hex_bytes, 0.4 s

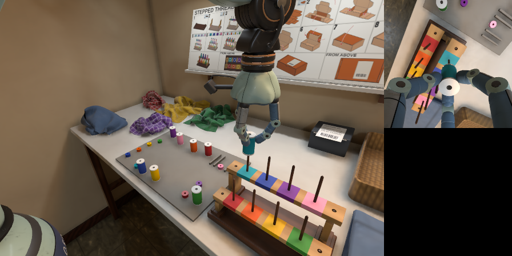R 116 224 372, -2 100 0, 69 1 73, 22, tips 0 -18 146, 19 11 146, -15 8 146. Base. Camera 1228, -4 46 89, 100 8 0

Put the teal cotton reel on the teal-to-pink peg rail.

7F68009E8800800800F318008008008008008007E880480C800800800
